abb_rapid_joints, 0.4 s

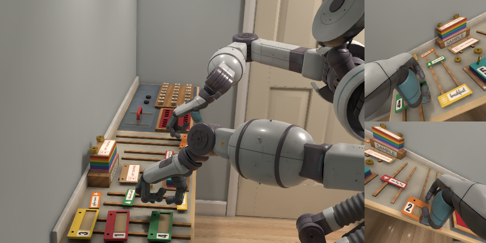R joints 127 51 -98 130 49 -75 92, 663 -95 24, 0 14 -99, 100 -6 -1, 12, tips 24 36 134, 26 81 136, 9 54 93. L joints -42 99 72 116 69 -51 47, 704 406 38, 0 -14 -99, -100 -2 0, 12, tips 24 -35 133, 26 -81 135, 9 -54 92. Torso joints 283. Base. Camera 616 1489 681, 3 -94 -35, -100 -5 4
T_ROB_R: MoveAbsJ [126.6,51.3,-97.6,129.8,49.1,-74.5,92.0], vmax, fine, tool0;
T_ROB_R: g_MoveTo 11.9;
T_ROB_R: Set_thumb [24.2,35.5,133.6];
T_ROB_R: Set_index [25.7,81.3,135.5];
T_ROB_R: Set_middle [8.9,54.4,92.6];
T_ROB_L: MoveAbsJ [-41.6,99.0,71.8,116.2,69.5,-50.5,46.6], vmax, fine, tool0;
T_ROB_L: g_MoveTo 12.2;
T_ROB_L: Set_thumb [23.9,-35.1,132.9];
T_ROB_L: Set_index [25.9,-81.0,135.4];
T_ROB_L: Set_middle [8.7,-54.3,92.4];
Set_torso [283.3];
Set_base [0.0,0.0,0.0];

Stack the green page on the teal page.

T_ROB_R: Set_thumb [24.2,35.1,133.6];
T_ROB_R: Set_index [25.5,81.3,135.4];
T_ROB_R: Set_middle [8.9,54.4,92.7];
T_ROB_L: MoveAbsJ [-41.0,97.0,69.7,110.2,74.2,-46.9,37.4], vmax, fine, tool0;
T_ROB_L: g_MoveTo 12.6;
T_ROB_L: Set_thumb [23.8,-35.8,133.0];
T_ROB_L: Set_index [25.9,-81.6,135.6];
T_ROB_L: Set_middle [8.6,-54.0,91.8];
